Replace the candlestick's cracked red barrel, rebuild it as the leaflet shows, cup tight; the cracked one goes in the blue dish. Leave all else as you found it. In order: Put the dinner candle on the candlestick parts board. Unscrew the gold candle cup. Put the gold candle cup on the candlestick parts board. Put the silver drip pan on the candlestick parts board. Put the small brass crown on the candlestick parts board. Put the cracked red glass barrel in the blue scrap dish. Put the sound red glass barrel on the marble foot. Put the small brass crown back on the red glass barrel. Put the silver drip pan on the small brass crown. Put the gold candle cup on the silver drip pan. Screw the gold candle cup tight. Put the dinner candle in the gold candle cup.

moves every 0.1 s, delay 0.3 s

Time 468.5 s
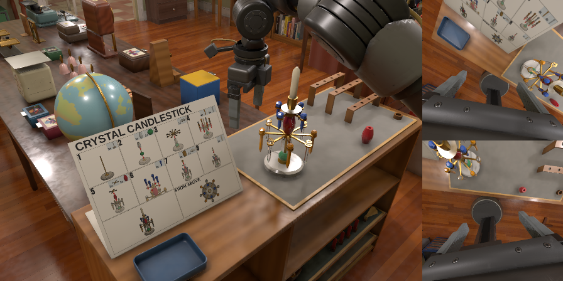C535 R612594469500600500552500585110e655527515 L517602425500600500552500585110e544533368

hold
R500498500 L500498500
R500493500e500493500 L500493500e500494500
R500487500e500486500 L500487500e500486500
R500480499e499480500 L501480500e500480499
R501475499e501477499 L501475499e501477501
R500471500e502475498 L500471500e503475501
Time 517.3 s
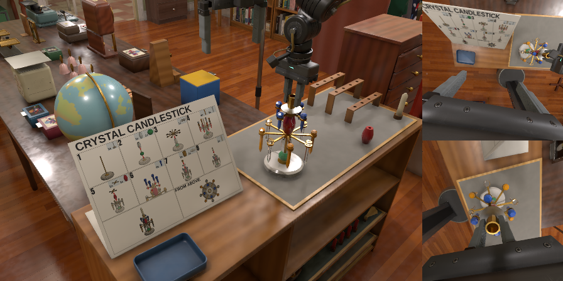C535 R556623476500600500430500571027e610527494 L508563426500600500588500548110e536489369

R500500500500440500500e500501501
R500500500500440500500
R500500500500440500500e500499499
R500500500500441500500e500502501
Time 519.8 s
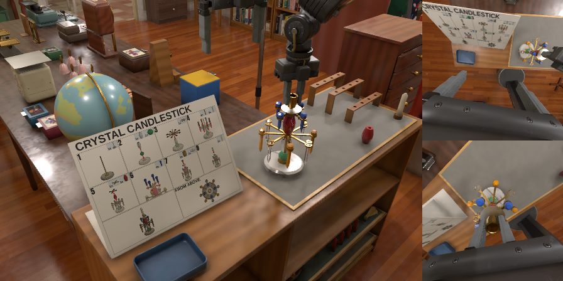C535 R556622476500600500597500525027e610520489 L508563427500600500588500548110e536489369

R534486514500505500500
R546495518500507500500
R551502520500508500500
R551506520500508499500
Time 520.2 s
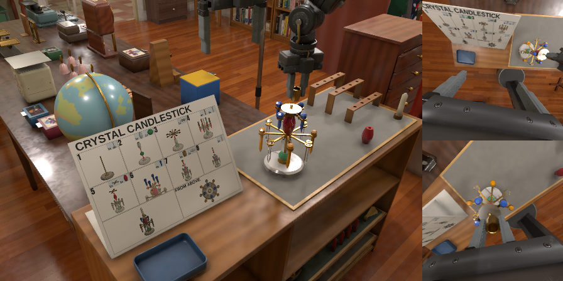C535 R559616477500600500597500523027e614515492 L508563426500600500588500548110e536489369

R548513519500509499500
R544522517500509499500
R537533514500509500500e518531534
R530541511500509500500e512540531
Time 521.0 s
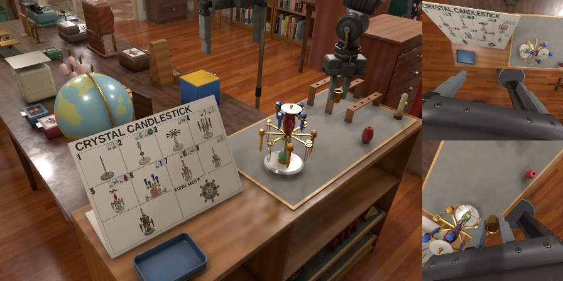C535 R595628490500600500600500500027e635521519 L508563426500600500588500548110e536489369

R517551506500508500500
R516549506500508500500e511548509
R514547506500506500500e512547507
R511542504500504500500e510542503
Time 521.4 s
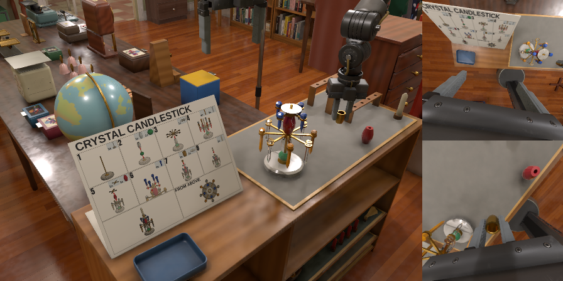C535 R602649493500600500599500488027e637542527 L508563426500600500588500548110e536489369

R506534502501503500500e504530499
R502528500e500522497
R500519499500500501500e499514497
R500513500
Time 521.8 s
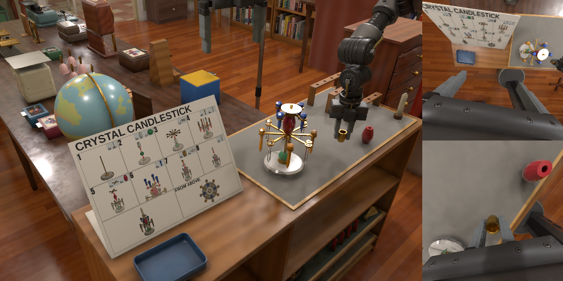C535 R608668495501600499598499480027e642561529 L508562427500600500588500548110e536488369

hold
hold
hold
hold
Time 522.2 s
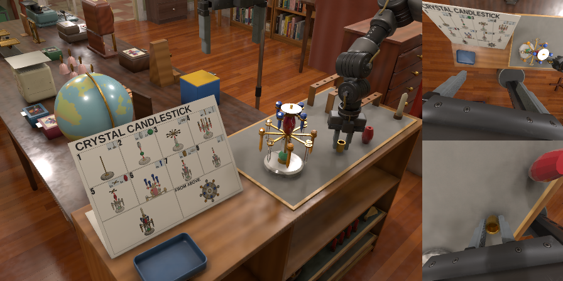C535 R608677495500600500598500479027e642568528 L508563426500600500588500548110e536489369

R500500499500500500521
hold
hold
hold
R500499500
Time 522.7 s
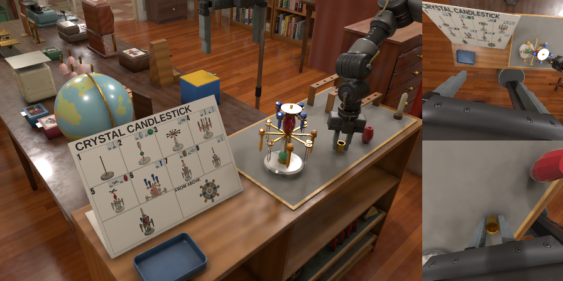C535 R608678495500600500598500479027e642568528 L508563426500600500588500548110e536489369

R500493500
R500485500
R499471500
R497459499500500500530
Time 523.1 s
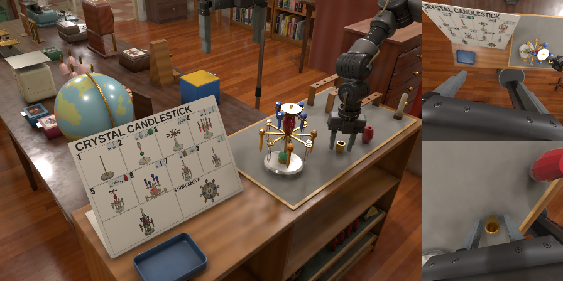C535 R608678495500600500598500479048e642568528 L508563426500600500588500548110e536489369

R492449497500499500500
R488447495
R483445493500498499500
R481446492500498499500
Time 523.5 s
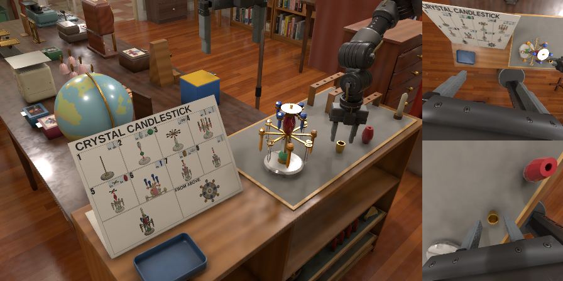C535 R608667495500600500598500479048e642560530 L508563427500600500588500548110e536489369

R481447492500498500500e491457489
R480447492500498500500e492459488
R476449491500497500500e489461483
R470454488e485468480
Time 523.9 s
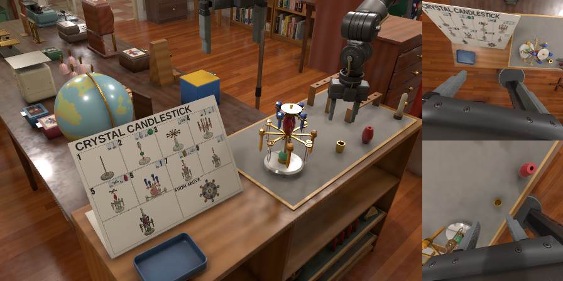C535 R601645493500600500598500481063e640544528 L508563426500600500588500548110e536489369

R462463485500498499500
R454473482500498499500
R448485480500497500500
R447494479
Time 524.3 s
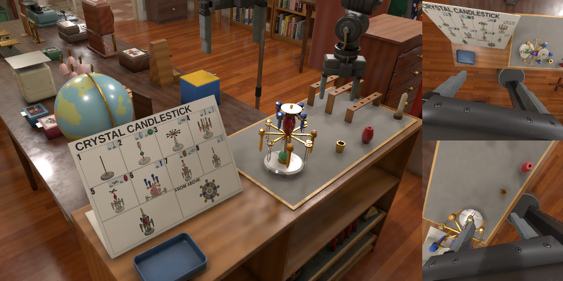C535 R592624489500600500599500484078e636528522 L508563427500600500588500548110e536489369

R450499480500498500500
R455500482
R467501487500498501500
R478501492
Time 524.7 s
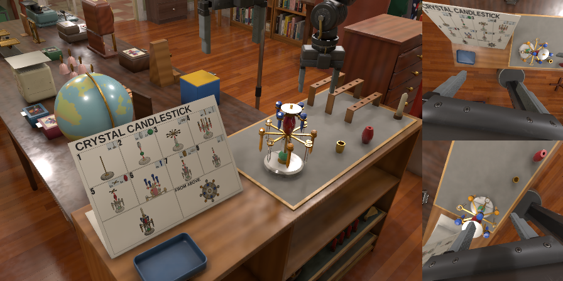C535 R572617482501600500599499487078e622525509 L508563426500600500588500548110e535489369

R490500497
hold
hold
hold
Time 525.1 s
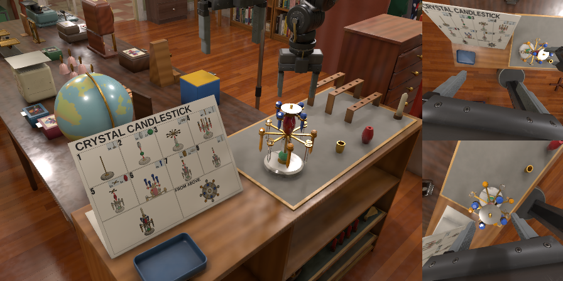C535 R557617476501600499599499489078e612527496 L508563426500600500588500548110e536488369

hold
R499505500
R500511500
R500520500
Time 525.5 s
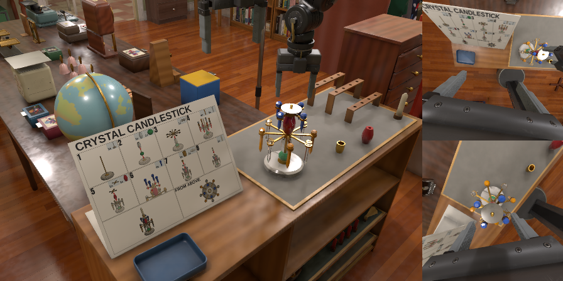C535 R556617476500600499599500489078e612527495 L508563427500600500588500548110e535488369

R500526500
R500524500
R501516500
R501507500
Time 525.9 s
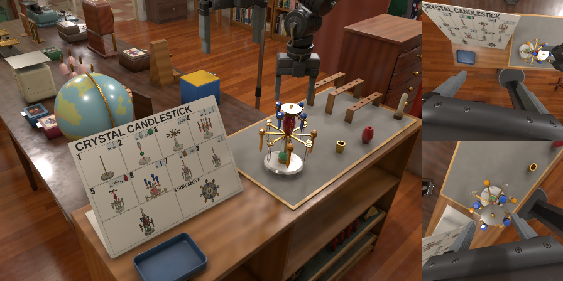C535 R556621476500600500599500489078e611530496 L508563426500600500588500548110e535488369

hold
hold
R500500500500500500476
hold
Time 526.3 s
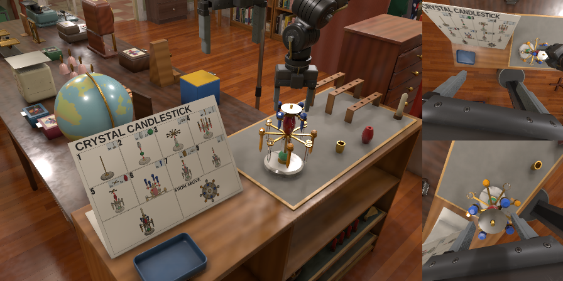C535 R556628476500600499599500489078e610535496 L508563426500600500588500548110e535488369

hold
hold
R500498500
R500493500
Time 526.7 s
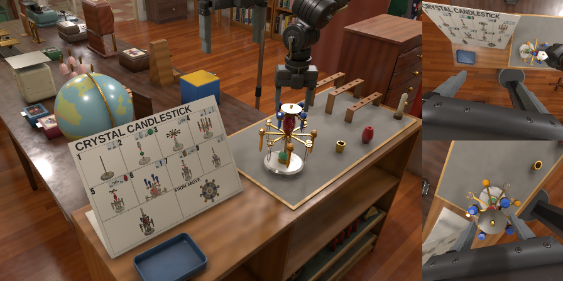C535 R556628476500600499599500489065e610535496 L508563426500600500588500548110e535489369

R501486500
R502476502
R505469506
R516477519500501500500
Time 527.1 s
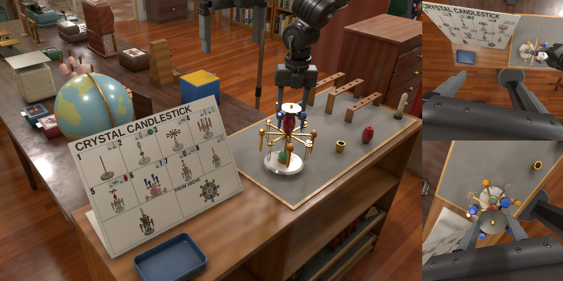C535 R556627476500600500599500489057e610534496 L508563426500600500588500548110e535489369

R529490532
R536500542500502500500
R538504544500502500500
R536510542500502499500
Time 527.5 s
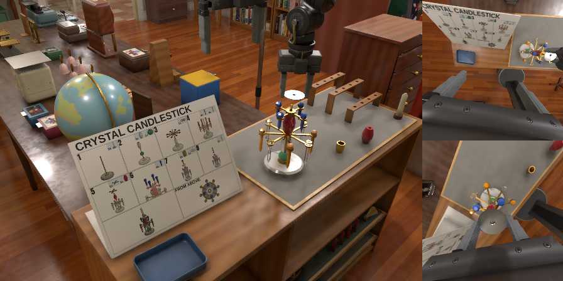C535 R559617479500600500599500489057e614527499 L508563426500600500588500548110e535488369

R534518538500502499500
R529529533
R524538527500502500500
R518547521
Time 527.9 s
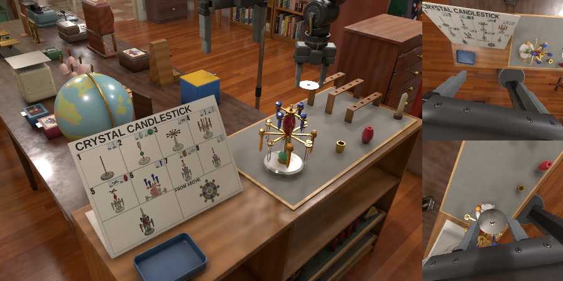C535 R574619496500600500599500486057e627526515 L508563427500600500588500548110e535489369

R514551516500502500500
R512553513
R510553512501502501500
R510553511501502501500e502535503
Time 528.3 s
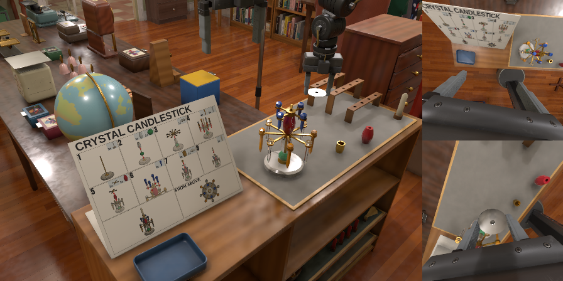C535 R584633507500600500599500484057e636535524 L508563426500600500588500548110e535489369

R510551511e502532501
R509549511500501500500
R507544508
R504537504
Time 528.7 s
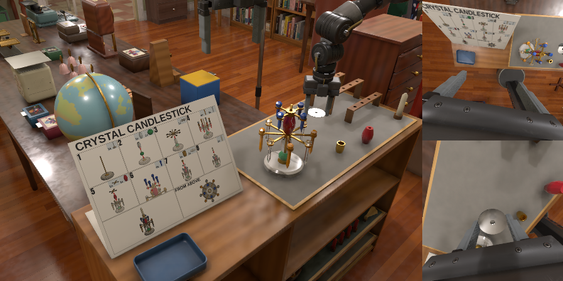C535 R588655512500600500598500481057e637550527 L508563426500600500588500548110e535489369

R502529501
R500519500
R500513500
R500506500
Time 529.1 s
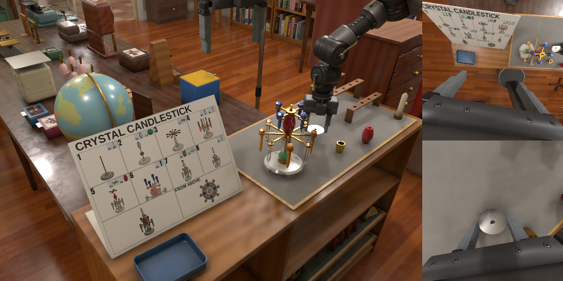C535 R592674516501600500598499481057e636563526 L508563427500600500588500548110e535488369

hold
hold
hold
R500500500500501500521
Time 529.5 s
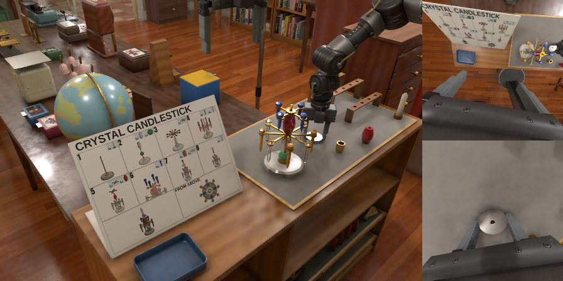C535 R592680516500600500598500481057e636568524 L508563426500600500588500548110e535488369

hold
hold
hold
hold
hold
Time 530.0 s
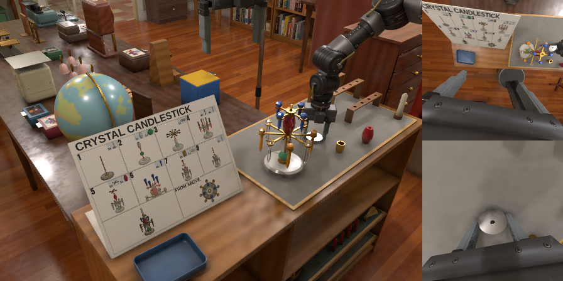C535 R592680516500600500598500480061e636568524 L508563426500600500588500548110e535488369

R501496500
R501490500
R499478499
R498465498500499500500
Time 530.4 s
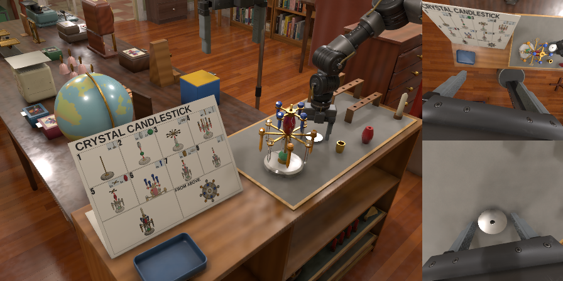C535 R592680516500600500598500480078e636568524 L508563426500600500588500548110e535488369

R495453495500499500468
R492448491500499500500
R490445488500499500500
R489444487500498500500
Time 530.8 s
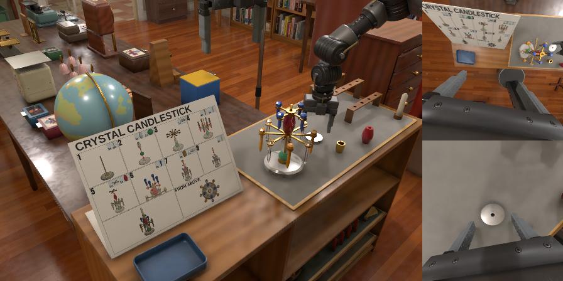C535 R591669515500600500598500480078e637562526 L508563427500600500588500548110e535488369

R489445487
R489445487500498499500
R487447484
R484449480499498499500
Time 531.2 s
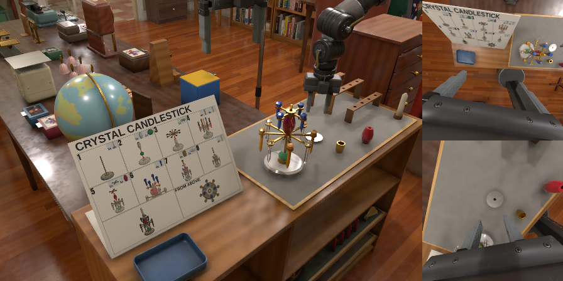C535 R587647511499600500598501482046e637546527 L508563426500600500588500548110e535488369

R478456474
R471466467500498500500
R466479461500498500500
R463490458500498500500
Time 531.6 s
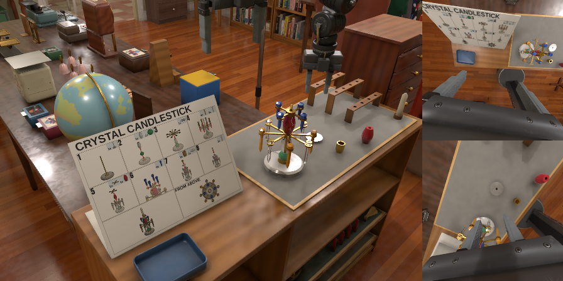C535 R581626504500600500599500485046e635532523 L508563427500600500588500548110e535488369

R463496457500498500500
R466499460
R473500468500499500500
R481501477
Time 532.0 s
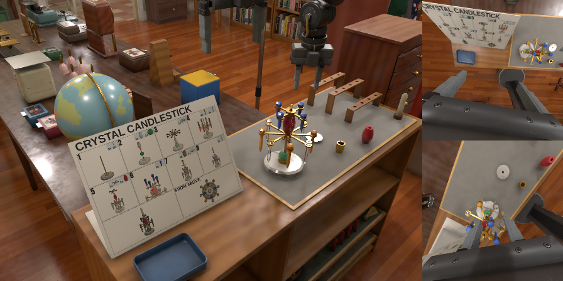C535 R567618488500600500599500487046e623527510 L508563426500600500588500548110e535488369

R490500488
R496500496
hold
hold
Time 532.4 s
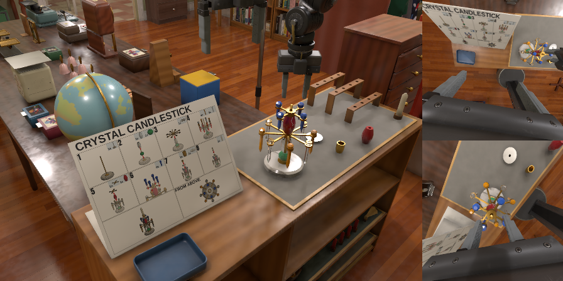C535 R557618476501600500599499488046e612528497 L508563426500600500588500548110e535488369

hold
R500506499
R500513499
R501523500500499500500
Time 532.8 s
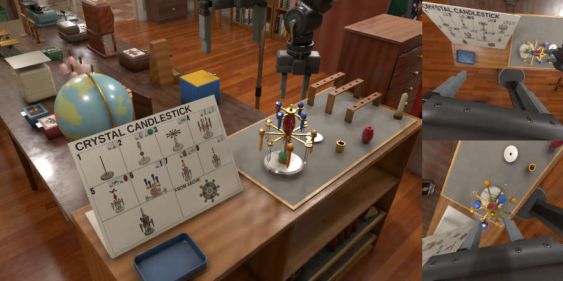C535 R556618476500600500599500488046e611528495 L508563427500600500588500548110e535488369

R500528501
R500526500
R500518500
R500509500
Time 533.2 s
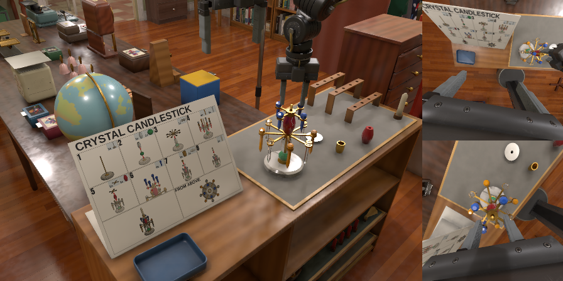C535 R556624476500600500599500489046e610532496 L508563426500600500588500548110e535488369

hold
hold
R501500500500500500475
hold
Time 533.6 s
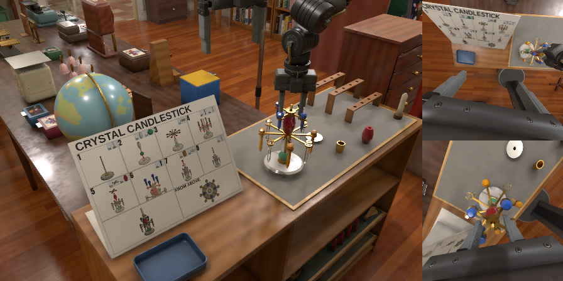C535 R556631476500600500599500489046e609537496 L508563426500600500588500548110e535488369

hold
hold
hold
hold
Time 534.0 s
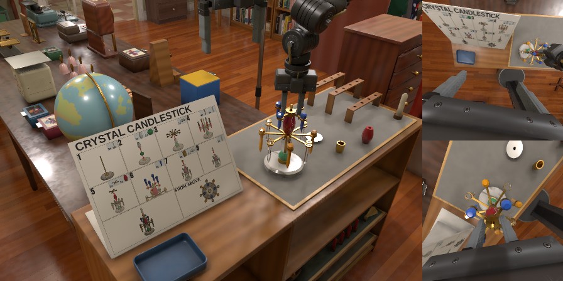C535 R556631476500600500599500489028e609537496 L508563426500600500588500548110e535488369

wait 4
R500498500
R500493500
R500485500
R500475499
R501465500
R504457503500501500500
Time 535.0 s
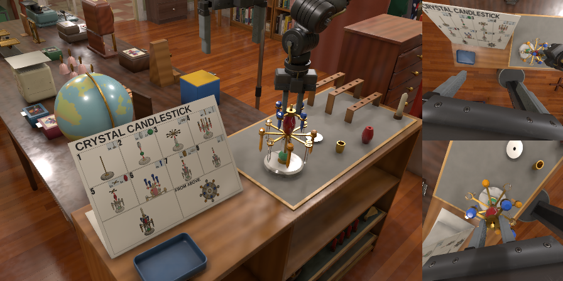C535 R556630476500600500599500489028e609537496 L508563427500600500588500548110e535488369

R509455508500503500500
R522469520500506500500
R535487532500509500500e531486536
R543499540500511500500e537493543
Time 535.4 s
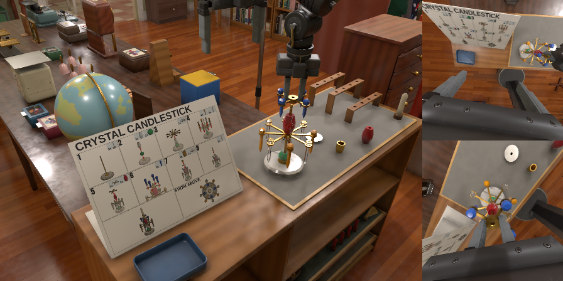C535 R556618476500600500599500489028e612528496 L508563426500600500588500548110e535488369

R545502541500511500500
R544505540500511500500
R542508538500511499500 L500500499500500500460
R541513536500511499500 L503503501500501500460
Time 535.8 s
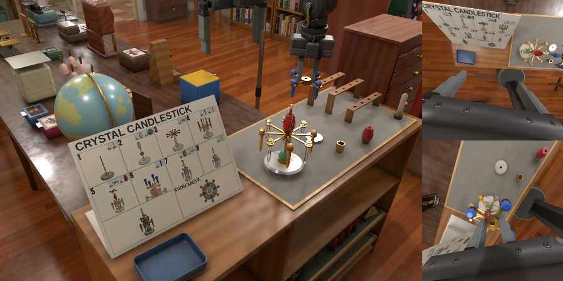C535 R569610487500600500598500478028e623521509 L508563426500600500588500548110e535489369

R541517537500511499500 L506508506500503500460
R541521537500511500500 L514516515499505500500
R540523537500511500500 L520522522500507500500
R539525536500511500500 L525528527500509500500e497510518
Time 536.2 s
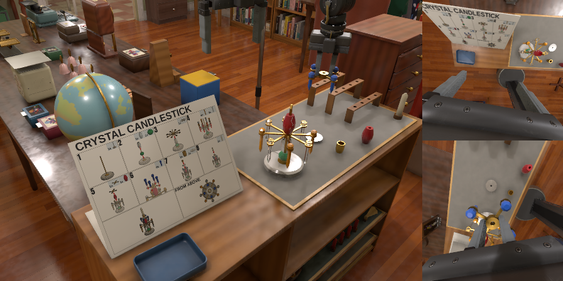C535 R586613503500600500593500463028e640523524 L508563427500600500588500548110e535489369

R539525535500511500500 L527530529500510500500e498511522
R539525534500511500500 L529532530500510500468e499513526
R539525535500511500500 L530533530501511500500e499516527
R539525535500511500500 L529533530501511500500e501517529
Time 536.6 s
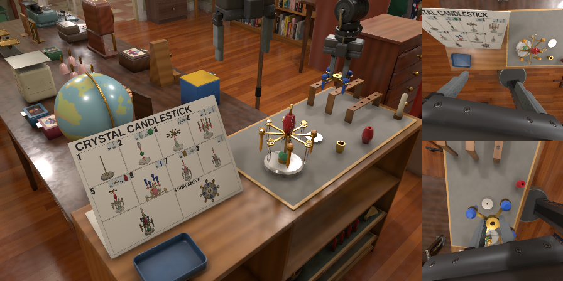C535 R603623518500600500586500449028e656530534 L515571435500600500592500539095e534492374

R539525535500511500500 L529532530501511500500e503517531
R539525536500512500500 L529533531500510500500e505518534
R537525535500511500500 L529532530500510500500e507519534
R533527530500510500500 L528532530501511499500e508520534
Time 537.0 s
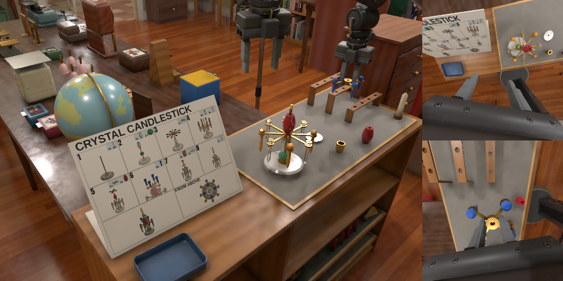C535 R619633531500600500577500436028e673537540 L527585446500600499597500525063e534498386

R528529525501508500500 L528533530501511499500e511520534
R517532515501505500500 L528533530501510500500
R508535506 L528533529500510500500
R501534501e495525500 L526530528500510500500
